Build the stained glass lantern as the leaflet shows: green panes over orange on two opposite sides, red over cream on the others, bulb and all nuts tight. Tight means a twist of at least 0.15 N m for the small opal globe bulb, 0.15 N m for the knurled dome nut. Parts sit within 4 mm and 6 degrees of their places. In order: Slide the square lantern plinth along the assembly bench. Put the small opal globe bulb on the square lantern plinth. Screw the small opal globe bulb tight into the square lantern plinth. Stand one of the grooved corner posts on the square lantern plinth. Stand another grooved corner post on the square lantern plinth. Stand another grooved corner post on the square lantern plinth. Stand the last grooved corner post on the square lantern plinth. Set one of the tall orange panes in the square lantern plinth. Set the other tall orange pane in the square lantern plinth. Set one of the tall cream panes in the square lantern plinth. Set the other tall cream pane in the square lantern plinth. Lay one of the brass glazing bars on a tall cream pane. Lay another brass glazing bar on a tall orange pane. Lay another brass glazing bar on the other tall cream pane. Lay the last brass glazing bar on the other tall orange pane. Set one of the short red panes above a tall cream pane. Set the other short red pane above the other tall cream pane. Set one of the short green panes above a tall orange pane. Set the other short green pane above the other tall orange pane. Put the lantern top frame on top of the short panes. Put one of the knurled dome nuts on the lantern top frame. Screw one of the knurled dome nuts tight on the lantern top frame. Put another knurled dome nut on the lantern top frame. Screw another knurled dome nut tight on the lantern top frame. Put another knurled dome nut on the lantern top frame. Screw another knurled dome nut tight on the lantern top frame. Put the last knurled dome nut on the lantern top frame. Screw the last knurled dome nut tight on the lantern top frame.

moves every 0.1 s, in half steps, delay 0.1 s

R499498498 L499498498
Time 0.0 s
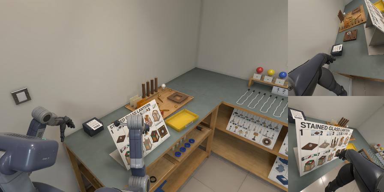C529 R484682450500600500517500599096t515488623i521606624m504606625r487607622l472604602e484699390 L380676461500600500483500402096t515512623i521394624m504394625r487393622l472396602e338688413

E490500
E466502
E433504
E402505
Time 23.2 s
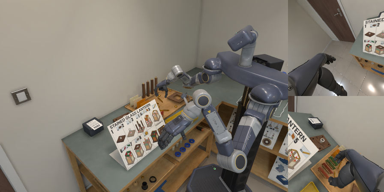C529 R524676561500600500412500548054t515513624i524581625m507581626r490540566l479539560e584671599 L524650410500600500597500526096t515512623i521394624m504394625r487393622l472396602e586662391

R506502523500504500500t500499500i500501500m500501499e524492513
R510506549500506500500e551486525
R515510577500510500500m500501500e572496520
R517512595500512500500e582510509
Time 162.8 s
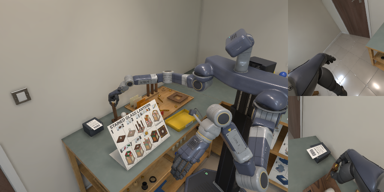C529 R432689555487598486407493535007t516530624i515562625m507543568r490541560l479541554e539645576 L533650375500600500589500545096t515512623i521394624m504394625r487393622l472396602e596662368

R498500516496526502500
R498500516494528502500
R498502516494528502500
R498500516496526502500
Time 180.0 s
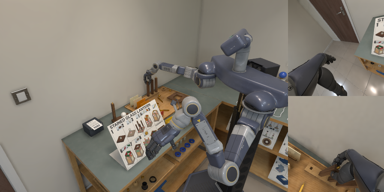C529 R499697659500600501429499570015t515530624i524560626m506561625r490540560l479540554e586649599 L511650396500600500597500526096t515512623i521394624m504394625r487393622l472396602e572662377

R502458499e499474506
R503446493t502513496r500501498l500501499
R498442487
R487442467
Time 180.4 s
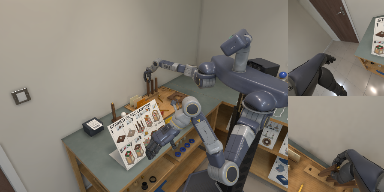C529 R499689658500600501429499570015t515530624i524560626m506561625r490541557l479540552e586644600 L511650396500600500597500526096t515512623i521394624m504394625r487393622l472396602e572662377

R475442447500502500500r499501499l500501499
R464444423e492468503
R456446404498504501500e482464503
R452452395
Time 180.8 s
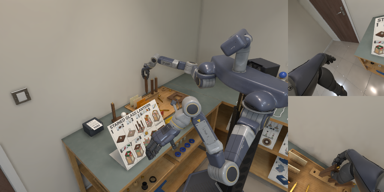C529 R494677647500600501429499571015t515530624i524560626m506561625r490542556l478541551e586638601 L511650396500600500597500526096t515512623i521394624m504394625r487393622l472396602e572662377

R451458390499504498500
R449464392499506498500
R448466390e444472490
R449472387500504500500e439472486
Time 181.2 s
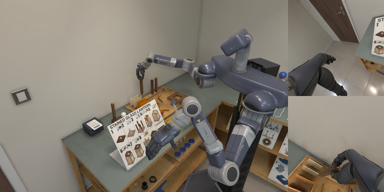C529 R483668624500600501432500573015t515530624i524560626m506561625r490542556l478542551e579633600 L511650396500600500597500526096t515512623i521394624m504394625r487393622l472396602e572662377

R449476387500504500500e436476481
R447482388500504500500e426480474
R447484388500504500500e421482467
R447488388497504499500e422484461
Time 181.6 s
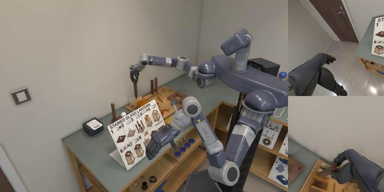C529 R473664602500600501434499575015t515530624i524560626m506561625r490542556l478542551e565627596 L511650396500600500597500526096t515512623i521394624m504394625r487393622l472396602e572662377

R449494387497504499500e419490454
R449504387500504500500e415498444
R449512387500504500500e418500438
R450524389500504500500e419502429
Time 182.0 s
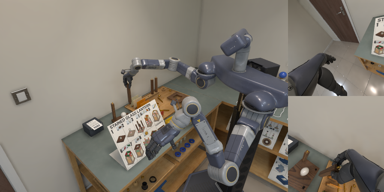C529 R460663574500600500437500578015t515530624i524560626m506561625r490542556l478542551e548625586 L511650396500600500597500526096t515512623i521394624m504394625r487393622l472396602e572662377

R450536393501504502500
R457554406501504502500
R465568422
R477576445498502501500
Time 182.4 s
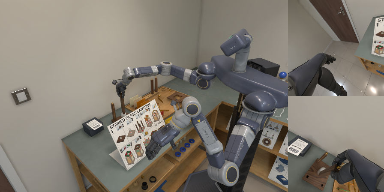C529 R449671551500600500439500580015t515530624i524560626m506561625r490542556l478542551e533628570 L511650396500600500597500526096t515512623i521394624m504394625r487393622l472396602e572662377

R487578467e481538469
R495562486e490528482
R501542494e492518488
R503520501
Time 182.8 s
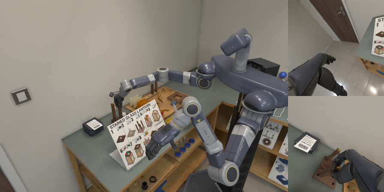C529 R445687542500600500440500580015t515530624i524560626m506561625r490542556l478542551e528636563 L511650396500600500597500526096t515512623i521394624m504394625r487393622l472396602e572662377

R503504501
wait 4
R503498501
hold
hold
R503498501
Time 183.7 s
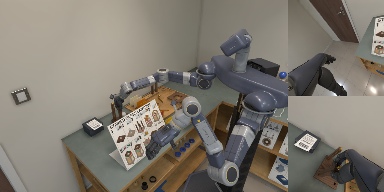C529 R445690542500600500440500580015t515530624i524560626m506561625r490542556l478542551e528637564 L511650396500600500597500526096t515512623i521394624m504394625r487393622l472396602e572662377

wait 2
R501502502500502500500
R502504503500504500500
R502506503500504500500i498492497m500495498r500501500
R501504502500504500500
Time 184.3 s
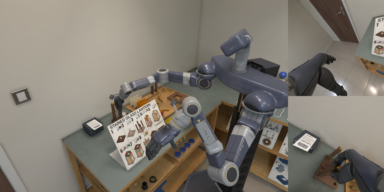C529 R445691543500600500442500581015t515530624i524560626m506561625r490542556l478542551e528637563 L511650396500600500597500526096t515512623i521394624m504394625r487393622l472396602e572662377

R500502500
hold
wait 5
R504496499
R506496501
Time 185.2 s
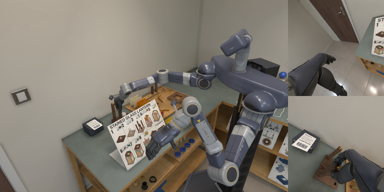C529 R444692543500600500443500582015t515530624i523560625m506561625r490543556l478542551e528638563 L511650396500600500597500526096t515512623i521394624m504394625r487393622l472396602e572662377

R506498501501498502500
R503498501
R503498501500500500500
hold
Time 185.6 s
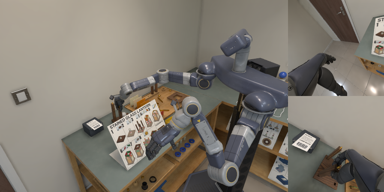C529 R445692543499600500442500581015t515530624i523560625m506561625r490543556l478542551e528638563 L511650396500600500597500526096t515512623i521394624m504394625r487393622l472396602e572662377

hold
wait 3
R503498498
R502498496
hold
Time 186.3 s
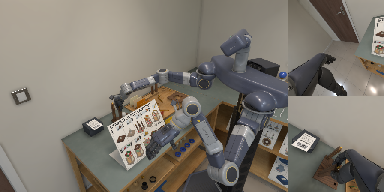C529 R445692543500600500442500582015t515530624i523560625m506561625r490543556l478542551e528638563 L511650396500600500597500526096t515512623i521394624m504394625r487393622l472396602e572662377

hold
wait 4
R504500499
R504504499
R503506501
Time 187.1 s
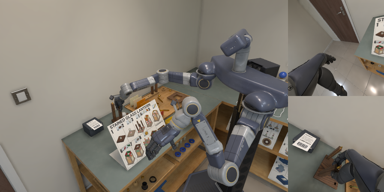C529 R445692543500600500442500582015t515530624i523560625m506561625r490543556l478542551e528638563 L511650396500600500597500526096t515512623i521394624m504394625r487393622l472396602e572662377

R503506501
R503508501
R503508501
R502508499
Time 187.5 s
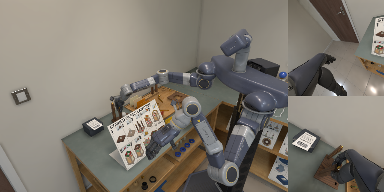C529 R445694543500600500442500582015t515530624i523560625m506561625r490543556l478542551e528639563 L511650396500600500597500526096t515512623i521394624m504394625r487393622l472396602e572662377

R502510499
R502510499
R502508499
R503506498
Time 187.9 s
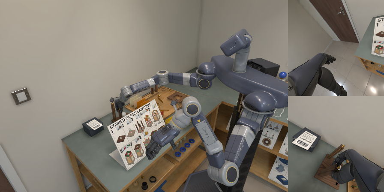C529 R445697543500600500442500582015t515530624i523560625m506561625r490543556l478542551e528640563 L511650396500600500597500526096t515512623i521394624m504394625r487393622l472396602e572662377

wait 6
Rt500507498i499496499m500497499
R503498501t500501500i500499500m500499500
Rt500499500i500502500m500502500
R502496499t500498500i500503500m500503500
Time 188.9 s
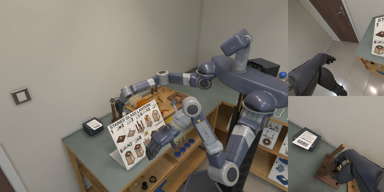C529 R445697543500600500442500582017t515529624i523561626m506561625r490543556l478542551e528641563 L511650396500600500597500526096t515512623i521394624m504394625r487393622l472396602e572662377

R502480499t500497500i500504500m500504500
R503460501t500496500i500504500m500504500
R504446502t500498500i500504500m500504500r500499502l500499501e493470497
R505444504t500498500i500504500m500504500r500500504l500499503
